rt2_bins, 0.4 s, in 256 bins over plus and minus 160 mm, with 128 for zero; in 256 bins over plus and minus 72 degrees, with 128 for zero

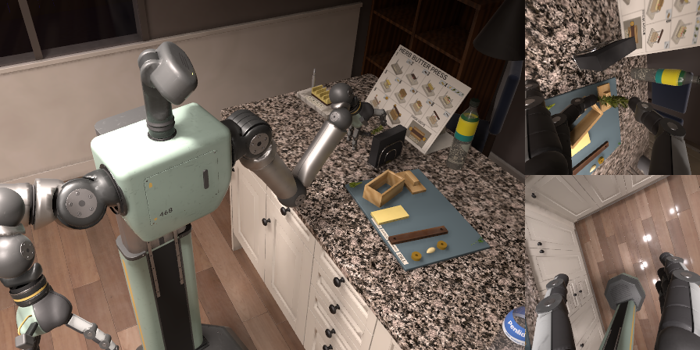R 379 -386 340, 43 8 -90, -38 -89 -26, 126, tips 0 -75 145, 23 74 147, 0 74 147, -23 74 147. L 68 788 214, 15 67 -73, 40 63 66, 45, tips 0 33 145, 23 -99 133, 0 -30 147, -23 -96 135. Base. Camera 978 -415 1187, -61 48 -63, 61 80 1

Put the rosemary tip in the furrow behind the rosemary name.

0 128 128 128 128 128 128 0 128 128 128 128 128 128 128 128 128 128 128 128 111 130 132 130 123 133 194 128 128 128 128 128 128 128 128 128 128 128 128 128 128 128
